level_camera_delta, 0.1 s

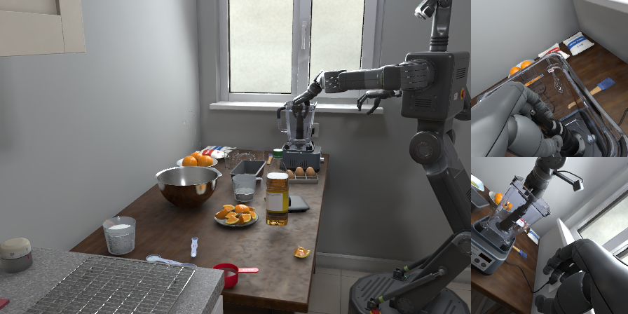R 658 356 2175, -38 89 26, -87 -44 21, 31, tips 15 23 124, 21 70 126, 4 70 125, -13 71 121, -27 72 109. L 327 377 2159, 2 99 15, 97 1 -24, 14, tips 15 -27 124, 15 -69 125, 6 -45 64, -10 -43 57, -22 -41 52. Base. Camera 653, 0 26 96, 100 1 0

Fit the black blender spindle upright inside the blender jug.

R500500500500500500499t500500500i500500500r500499500l500500500 L500500500500500500508t500507500i500495500m500500503r500500502l500500502 B500500500
